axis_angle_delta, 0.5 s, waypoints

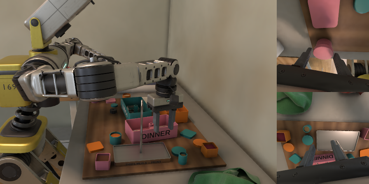R 460 -246 924, 0 0 -100, -97 -26 0, 45. L 212 342 836, -37 10 -92, -26 -96 0, 63. Base. Camera 260 -951 1310, 15 93 -34, 99 -15 2

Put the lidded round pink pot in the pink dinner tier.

right position: 0.0 0.0 0.0
left position: 0.0 0.0 -0.1; rotation: -0.43 -0.90 -0.09 0.1; gripper: 4.4
base: 0.0 0.0 0.0
